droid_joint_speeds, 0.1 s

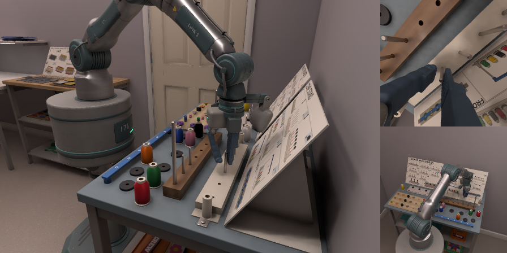R joints 22 52 77 1 51 43, 645 -247 69, 0 1 -100, 91 42 0, 18. Torso joints 236. Base. Camera 716 -834 395, -27 89 -37, 95 30 1

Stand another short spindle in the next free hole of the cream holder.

[-0.01, -0.06, -0.03, 0.00, 0.09, 0.01, 0.81, 0.000, 0.000, 0.000, 0.00]
